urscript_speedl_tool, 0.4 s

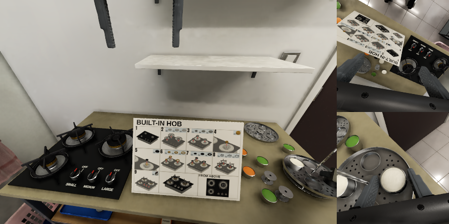R 652 475 277, 39 71 59, 83 0 -55, 57. L -46 8 270, 0 100 0, -99 0 -14, 110. Base. Camera 543, 0 53 85, 100 0 0

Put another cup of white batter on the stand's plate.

speedl(in_tool([0.034, -0.005, -0.069, 0.03, 0.00, -0.03]), a=5) # right
rq_move(123) # right
speedl(in_tool([0.000, 0.000, 0.000, 0.00, 0.00, 0.00]), a=5) # left
rq_move(0) # left
set_base([0.000, 0.000, 0.000])
